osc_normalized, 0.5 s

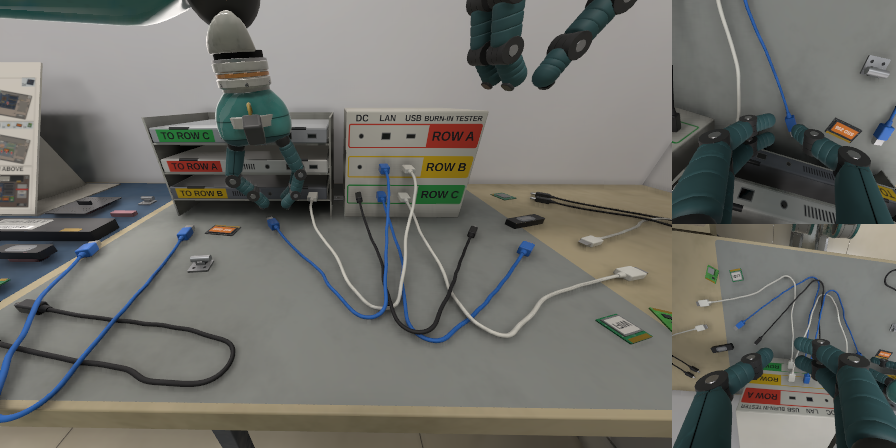R 416 -156 223, 9 1 -100, -15 99 -1, 23, tips 0 -21 145, 12 19 147, -12 19 147. L 522 98 64, 13 -5 -99, -24 97 -8, 17, tips 0 17 144, 12 -17 146, -12 -18 146. Base. Head 0 29. Camera 194 0 197, 88 0 -48, 0 -100 0

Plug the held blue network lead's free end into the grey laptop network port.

[0.000, 0.000, 0.000, 0.000, 0.000, 0.000, 0.64, 0.000, 0.000, 0.000, 0.000, 0.000, 0.000, 0.000, 0.000, 0.000, 0.052, 0.038, -0.015, 0.050, 0.038, 0.244, 0.61, 0.000, 0.000, 0.000, 0.000, 0.000, 0.000, 0.000, 0.000, 0.000, 0.000, 0.000, 0.000, 0.000, 0.000]
